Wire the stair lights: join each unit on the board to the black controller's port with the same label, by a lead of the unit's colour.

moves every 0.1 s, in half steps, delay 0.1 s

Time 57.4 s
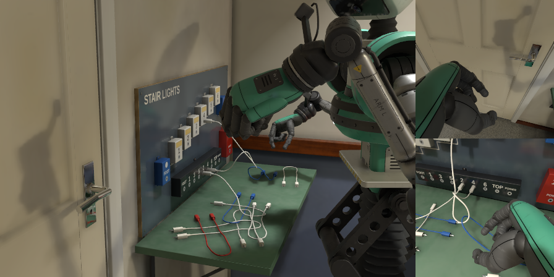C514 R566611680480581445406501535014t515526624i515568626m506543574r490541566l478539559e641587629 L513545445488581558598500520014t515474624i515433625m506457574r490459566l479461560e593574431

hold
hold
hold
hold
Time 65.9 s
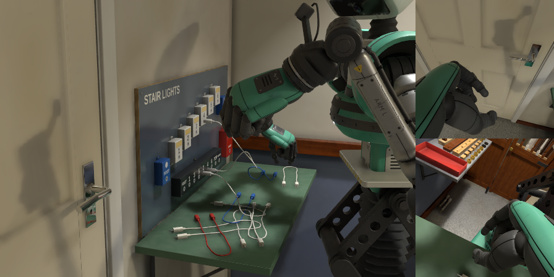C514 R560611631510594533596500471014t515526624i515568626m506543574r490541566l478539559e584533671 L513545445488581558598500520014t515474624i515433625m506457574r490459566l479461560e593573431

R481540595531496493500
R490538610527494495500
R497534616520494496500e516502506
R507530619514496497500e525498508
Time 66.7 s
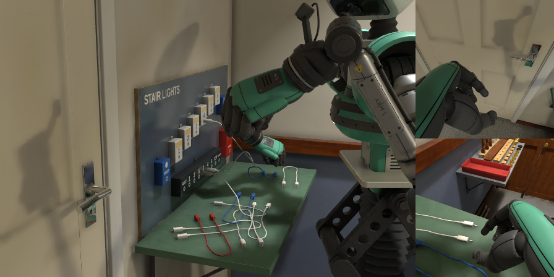C514 R560624678513582556597501476014t515526624i515568626m506543574r490541566l478539559e591535672 L513545445488581558598500520014t515474624i515433625m506457574r490459566l479461560e593573431

R519530616502498498500
R518536604
R514540584
R509542553500498500500
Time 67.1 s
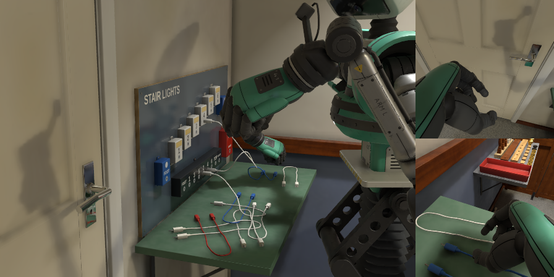C514 R565631701514581557597499477014t515526624i515568626m506543574r490541566l478539559e591537672 L513545445488581558598500520014t515474624i515433625m506457574r490459566l479461560e593573431

R504538524e482522494
R501524506
hold
hold
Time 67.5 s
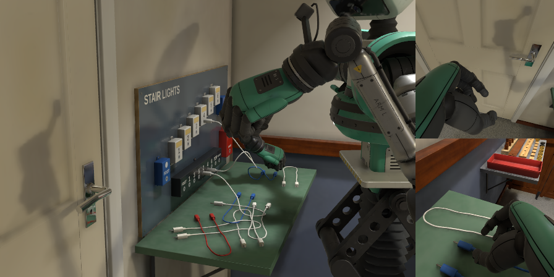C514 R566638706514581557598499478014t515526624i515568626m506543574r490541566l478539559e589540671 L513545445489581558598500520014t515474624i515433625m506457574r490459566l479461560e593574431

hold
R502510516500506502500t500502500i500498500
R505524533500510502500t500503499i500495499
R504536539500512500500t500501500i500498500
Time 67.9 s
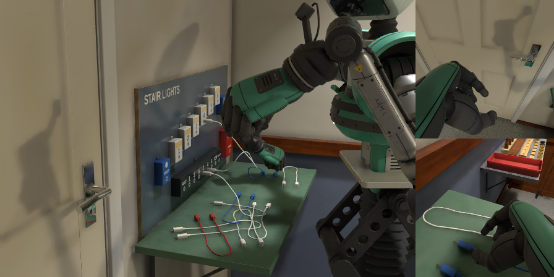C514 R566639708515581557597500475013t515527624i515567626m506543574r490541566l478539559e587541671 L513545445488581558598500520014t515474624i515433625m506457574r490459566l479461560e593574431

R505540533500510500500t500503500i500496499
R504532520t501507499i501493498m500500498r500500498l501501498
R503520510t500500501i500501500m500501500r500499500l501500500
R502510504m500500501r500500501
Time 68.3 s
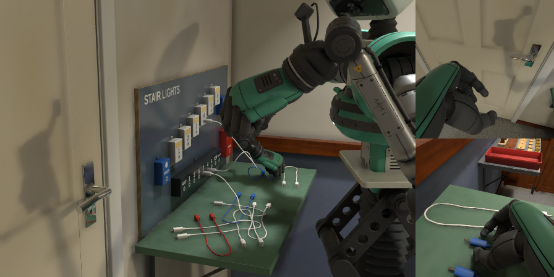C514 R568647714518581556595500470005t515532624i516560624m506544573r490541565l479539559e581547668 L513545445489581558598500520014t515474624i515433625m506457574r490459566l479461560e593574431

Rm500500501l500500501
Rt498495501
Rt498495500
R498504500500502500500t498501500i499500500
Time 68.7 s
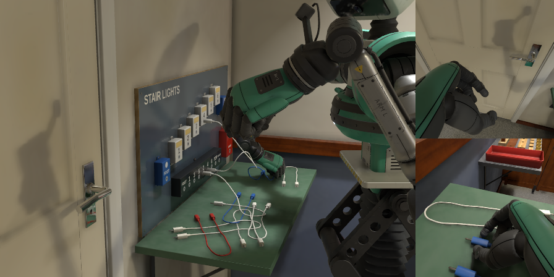C514 R568647714518581556595500470008t516531624i516564625m506544574r490540566l479539560e581547668 L513545445488581558598500520014t515474624i515433625m506457574r490459566l479461560e593574431

Rt499503500i500497500
hold
Rt499504500
Rt498504500i500496500
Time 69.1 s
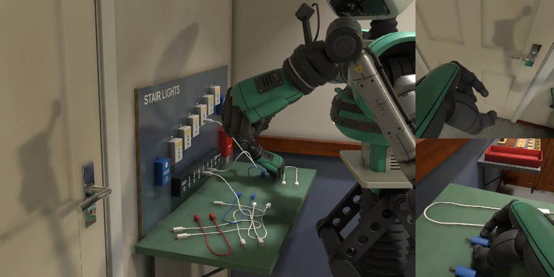C514 R568647714518581556595500469005t517533624i516562625m506544574r490541566l479539560e581547668 L513545445489581558598500520014t515474624i515433625m506457574r490459566l479461560e593574431

Rt498504500
Rt498505500i500496501
Rt498502499i500499500
Rt499507498i501494498m500500499r500500499l500500499
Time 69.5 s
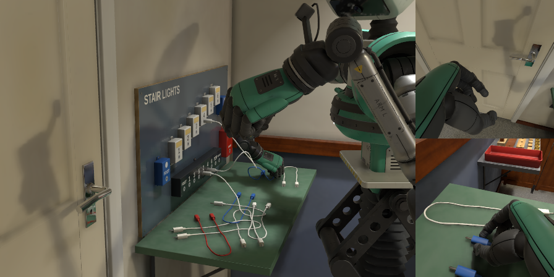C514 R568647714518581556595500469002t516535625i516560626m506544574r490541566l479539560e581547668 L513545445488581558598500520014t515474624i515433625m506457574r490459566l479461560e593574431

Rt500512495i502489495m500500497r500500497l500500497
Rt500515495i502487495l501500497
Rm500500497r500500497
Ri502487495m500500497r500500497l501501498
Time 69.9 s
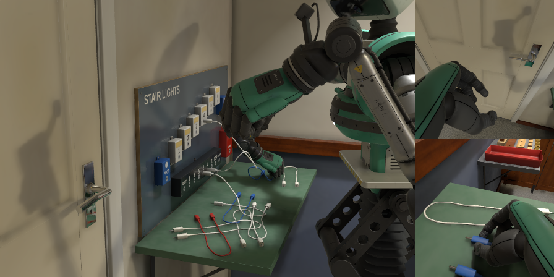C514 R567647714518581556595500469000t517536624i516559625m506544571r490540563l479539556e581547668 L513545445489581558598500520014t515474624i515433625m506457574r490459566l479461560e593574431

R502500500m500500497l501500498
R502488498m500500497r500500497l500500498
R498468496500496502500i502487496m500500497r500500497l500500498
R487438487503480508500t500510497i501491498m500500497l500500498
R476416478506462517500t500506498i500495498m500500497r500501497l500501498
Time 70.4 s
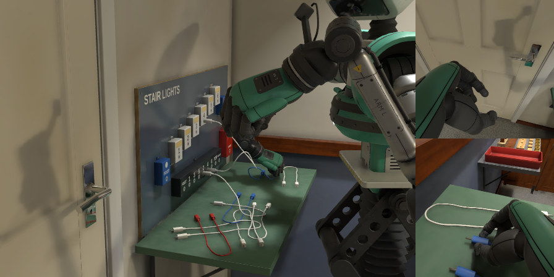C514 R567643713515581557596501472000t516537624i516559625m506544567r490540559l479540554e587541671 L513545445489581558598500520014t515474624i515433625m506457574r490459566l479461560e593574431

R468418473505450527500i500493498r500501498
R462434474505444531500t501508497i501492497m500501498l500501499
R460450478503440532500t501510497i501490497r499501499l500501499
R460458480499438532500t502511496i502489496
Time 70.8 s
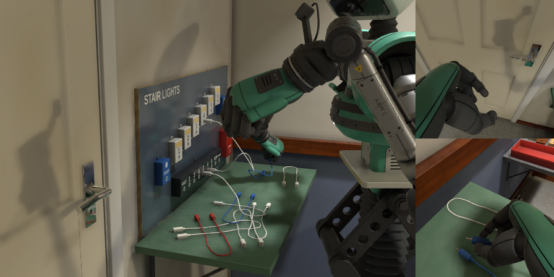C514 R560628709484579559598518503001t516536624i516560625m507544564r490541557l479541552e605535674 L513545445489581558598500520014t515474624i515433625m506457574r490459566l479461560e593574431

R458462482493438531500t502513496i502488496m500500499r500501499
R458464482491438531500t501514495i502486495r500501499
R456468482487438529500e582492478
R454474482481438526500
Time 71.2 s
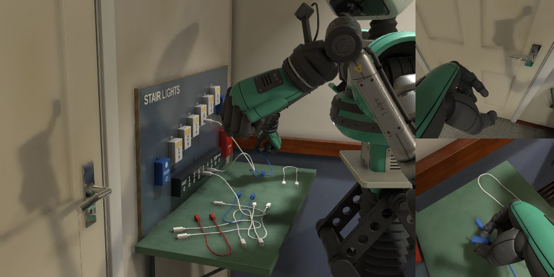C514 R547619704439571536577543547000t516537624i516559625m507545563r490542556l478541551e629531670 L513545445489581558598500520014t515474624i515433625m506457574r490459566l479461560e593574431

R448480479478438524500
R442488474476438520500
R431510467475438514500
R421534464475442508500
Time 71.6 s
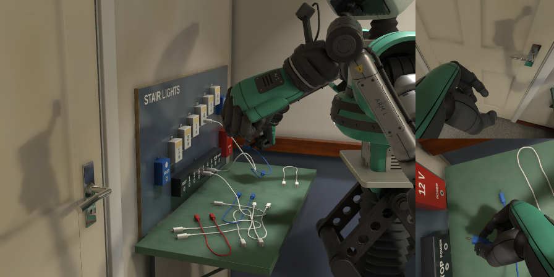C514 R535615697422562493543562566000t516537624i516559625m507545563r490542556l478541551e632529668 L513545445488581558598500520014t515474624i515433625m506457574r490459566l479461560e593574431

R424556475482458504500
R436568492490476501500t502513496
R460562502496488500500
R478544504
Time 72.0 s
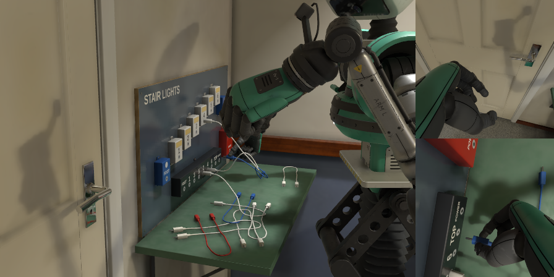C514 R521627692426557466523570567000t516537624i516559625m507545563r490542556l478541551e615532673 L513545445489581558598500520014t515474624i515433625m506457574r490459566l479461560e593574431

R492522503
R498506502500502500500t502511496i502489496
Rt501507498i501493498
R500500500t501505498i501494498
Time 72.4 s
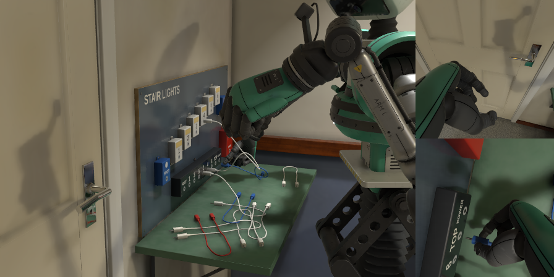C514 R519631692426557465523571567001t517537624i516559625m507545563r490542556l478541551e612533673 L513545445488581558598500520014t515474624i515433625m506457574r490459566l479461560e593574431

Rm500500501r500500501l500500501
hold
Rm500500502
hold
R496496502498504498500
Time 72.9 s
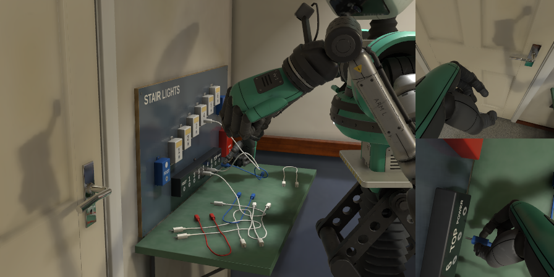C514 R519631692426557465523570567001t517536624i516559625m507545564r490542557l478541552e612533673 L513545445489581558598500520014t515474624i515433625m506457574r490459566l479461560e593574431

R492492503498506496500
R487492505
R488496503
R488500503
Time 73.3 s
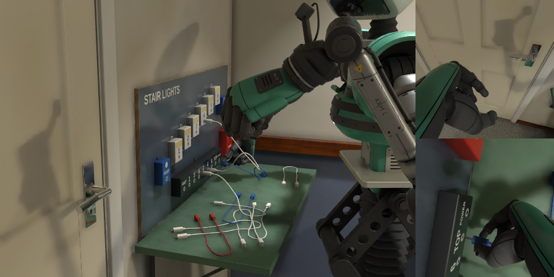C514 R517630693426558467526571566001t517536624i516559625m507545565r490542557l478541552e611533673 L513545445489581558598500520014t515474624i515433625m506457574r490459566l479461560e593574431

R490500503
hold
hold
Rt501507498
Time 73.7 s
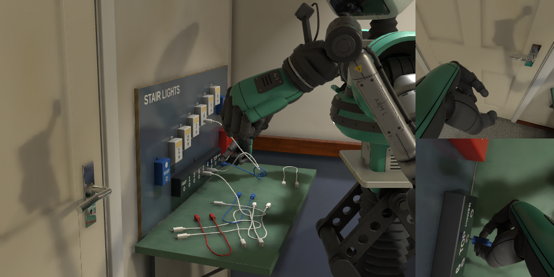C514 R516630693426558467526570566001t516536624i516559625m507545565r490542557l478541552e610533674 L513545445489581558598500520014t515474624i515433625m506457574r490459566l479461560e593574431

R496500500500502498500t502511497i502489497l501500500
R492498501498504496500t502514496i502487496m500500499
R486496501t502515495i502485494m500500498r500501499l500500499
R484496500498502498500t503518494i503482493l500500499
